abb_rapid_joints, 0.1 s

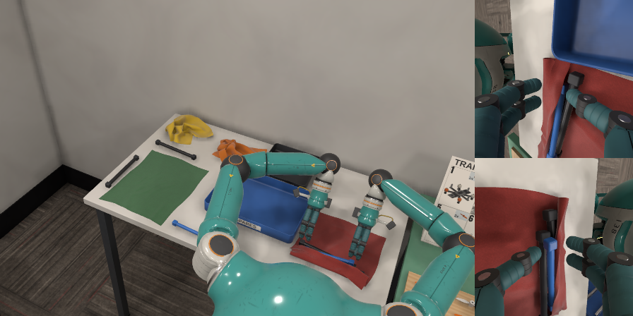R joints 115 50 -72 87 127 -108 -110, 426 -89 59, -62 1 -79, -79 2 62, 29, tips 0 -24 146, 12 22 147, -12 22 147. L joints 118 48 -75 85 -52 106 69, 427 71 59, -61 0 -79, 79 0 -61, 28, tips 0 23 145, 12 -22 146, -12 -22 146. Torso joints 323. Base. Camera -567 -84 1163, 71 29 -64, 42 -91 5
T_ROB_R: MoveAbsJ [115.0,50.1,-71.9,86.5,126.8,-107.6,-110.4], vmax, fine, tool0;
T_ROB_R: g_MoveTo 28.8;
T_ROB_R: Set_thumb [0.0,-23.6,146.0];
T_ROB_R: Set_index [11.5,22.2,147.0];
T_ROB_R: Set_middle [-11.5,22.2,146.9];
T_ROB_L: MoveAbsJ [117.8,47.7,-75.2,84.9,-52.1,105.8,68.6], vmax, fine, tool0;
T_ROB_L: g_MoveTo 28.3;
T_ROB_L: Set_thumb [0.0,23.1,145.2];
T_ROB_L: Set_index [11.5,-22.2,146.2];
T_ROB_L: Set_middle [-11.5,-22.3,146.3];
Set_torso [323.3];
Set_base [0.0,0.0,0.0];

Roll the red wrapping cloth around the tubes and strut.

T_ROB_R: MoveAbsJ [118.9,50.0,-76.1,83.7,128.0,-106.8,-113.4], vmax, fine, tool0;
T_ROB_R: g_MoveTo 29.8;
T_ROB_R: Set_thumb [0.0,-24.1,146.0];
T_ROB_R: Set_index [11.5,23.0,147.0];
T_ROB_R: Set_middle [-11.5,23.0,146.8];
T_ROB_L: MoveAbsJ [120.7,46.9,-78.1,81.1,-50.9,106.1,65.4], vmax, fine, tool0;
T_ROB_L: g_MoveTo 30.1;
T_ROB_L: Set_thumb [0.0,23.6,145.1];
T_ROB_L: Set_index [11.5,-23.0,146.2];
T_ROB_L: Set_middle [-11.5,-23.1,146.3];
Set_base [0.0,-0.1,0.0];
